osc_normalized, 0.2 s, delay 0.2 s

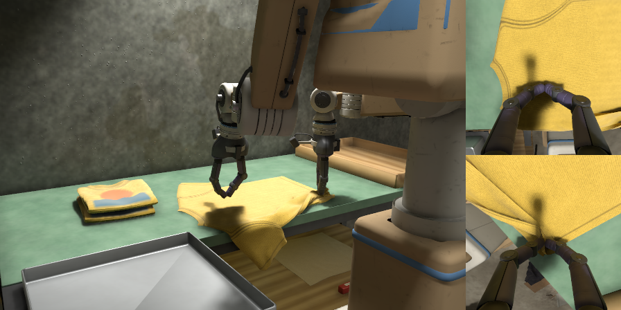R 398 -119 829, 0 0 -100, 82 -57 0, 0, tips 0 -6 146, 0 9 146. L 452 137 845, 17 0 -99, 1 -100 0, 0, tips 0 9 145, 0 -5 146. Base. Camera -389 614 1175, 84 -49 -24, -51 -86 1

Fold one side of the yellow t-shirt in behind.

[-0.004, -0.005, 0.010, 0.006, -0.010, 0.053, 1.00, 0.000, 0.000, 0.000, 0.000, 0.000, 0.000, 0.004, 0.006, -0.004, 0.000, 0.000, 0.000, 0.09, 0.000, 0.124, 0.003, 0.000, -0.147, -0.001, 0.000, 0.000, 0.000]
